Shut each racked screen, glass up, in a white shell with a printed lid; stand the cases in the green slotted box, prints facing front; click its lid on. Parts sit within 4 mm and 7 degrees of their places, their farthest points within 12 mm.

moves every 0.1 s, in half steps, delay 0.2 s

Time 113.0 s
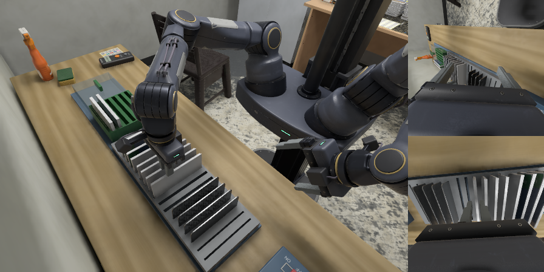C547 R474631340500600500436500577017e482571418 L550617334455571554545571446103e615520344

hold
R500500504
hold
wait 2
R501508503e496514500
R502520501
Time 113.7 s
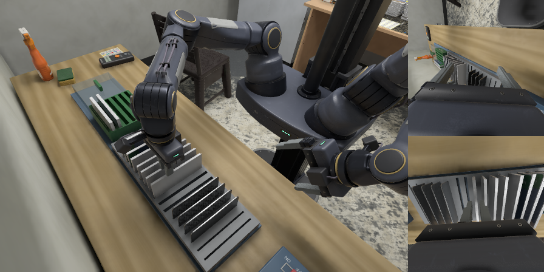C547 R474631340500600500436500577017e482571418 L550617334455571554545571446103e615520344

R502528501
R501530503
R501524503
R501518503
R502512501
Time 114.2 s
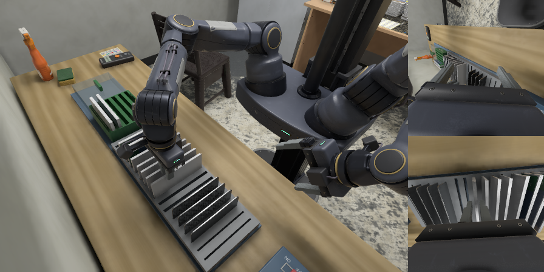C547 R474636340500600500436500577017e481575418 L550617334455571554545571446103e615520344

R501508503500500500483
hold
hold
hold
R499498502
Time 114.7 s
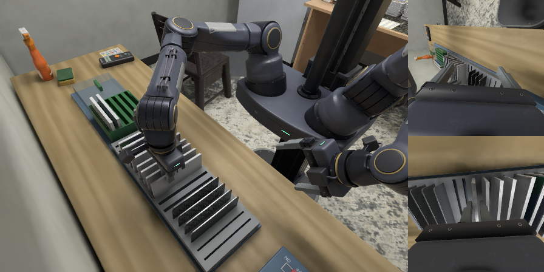C547 R474639340500600500436500577012e481576418 L550617334455571554545571446103e615520344

hold
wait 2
R500496504
R500486504
R500470504
R500442504
